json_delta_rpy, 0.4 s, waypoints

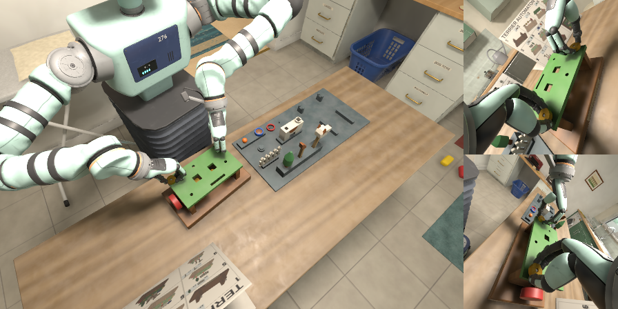R 432 -207 120, 0 -1 -100, 42 91 -1, 16, tips 11 24 104, 20 52 104, 5 52 104. L 438 -38 120, 0 1 -100, -88 48 0, 17, tips 12 -25 104, 19 -54 105, 5 -54 105. Base. Camera 767 -285 699, -40 37 -84, 69 73 -1

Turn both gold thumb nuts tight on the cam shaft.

{"right": {"position": {"x": -0.9, "y": 1.7, "z": 0.4}, "rotation": {"roll": 0.7, "pitch": 0.2, "yaw": -48.0}, "grip": 0.04, "thumb": {"thumb_x": 3.6, "thumb_y": 4.9, "thumb_z": -1.0}, "index": {"index_x": -0.1, "index_y": 1.8, "index_z": 0.3}, "middle": {"middle_x": 0.8, "middle_y": -1.0, "middle_z": -0.5}}, "left": {"position": {"x": 0.5, "y": 0.6, "z": 0.2}, "rotation": {"roll": -0.1, "pitch": 0.0, "yaw": -48.0}, "grip": 0.03, "thumb": {"thumb_x": 2.8, "thumb_y": -8.8, "thumb_z": -2.9}, "index": {"index_x": 0.0, "index_y": 4.1, "index_z": -1.1}, "middle": {"middle_x": 0.1, "middle_y": 4.3, "middle_z": -2.2}}, "base": {"forward": 0.1, "left": 0.0, "turn_left": 0.0}}
